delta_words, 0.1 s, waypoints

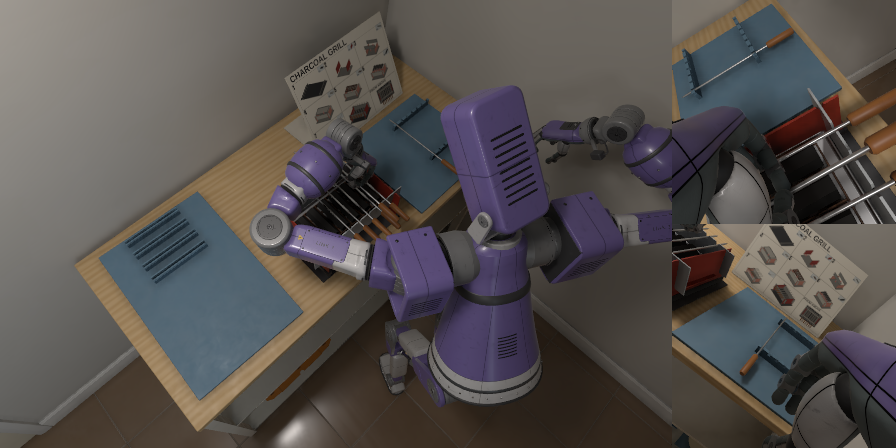R 574 970 714, 0 100 0, -75 0 66, 28, tips 15 25 124, 23 69 125, 6 68 125, -10 40 66. L 79 1062 669, -18 93 -32, -68 -35 -64, 0, tips 18 -37 106, 19 -51 108, 6 -45 63, -10 -43 56. Base. Camera 1222, 1 89 46, 100 -1 0

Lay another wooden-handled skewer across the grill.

R up 1 tipaway 0 open 1t500500500i500500500m500500500r500500500 L left 70 near 70 tipleft 1t501489494i502512492m500500500r500500501 B499500499
